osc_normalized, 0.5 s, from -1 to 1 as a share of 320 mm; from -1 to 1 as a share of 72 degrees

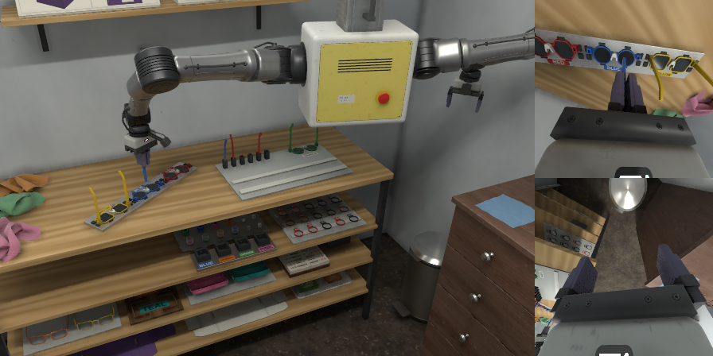R 240 -520 245, 0 0 -100, -57 -82 0, 94. L 110 668 161, 2 2 -100, -73 68 0, 5. Base. Camera -1389 459 959, 85 -12 -51, -14 -99 0

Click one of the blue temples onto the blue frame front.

[0.000, 0.000, 0.000, 0.000, 0.000, 0.000, -1.00, -0.053, 0.111, -0.052, 0.003, -0.007, 0.038, 1.00, 0.000, 0.000, 0.000]
